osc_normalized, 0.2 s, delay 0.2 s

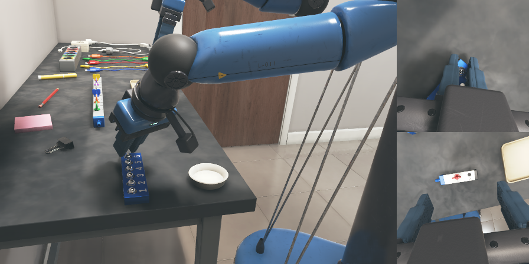R 485 -214 915, 27 2 -96, 7 -100 0, 94. L 543 77 777, 37 -46 -81, -77 -64 1, 15. Camera 478 622 1049, -11 -91 -40, -99 10 6

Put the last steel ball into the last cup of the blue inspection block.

[0.000, 0.000, 0.000, 0.000, 0.000, 0.000, -1.00, -0.052, 0.059, 0.190, 0.000, 0.003, 0.001, -0.77]
